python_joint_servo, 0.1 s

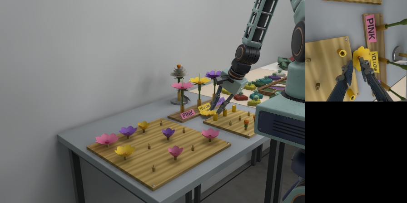R joints 48 41 21 134 -3 -18 -128, 454 -161 36, 47 -2 -88, 88 11 47, 22. Torso joints 384. Base. Camera -254 817 475, 71 -62 -32, -67 -75 -4
arm.servo_j([0.841, 0.722, 0.375, 2.338, -0.048, -0.309, -2.233])
arm.gripper.move(0.022)
torso.move(0.384)
base.move(0.000, 0.000, 0.000)

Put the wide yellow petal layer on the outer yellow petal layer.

pass
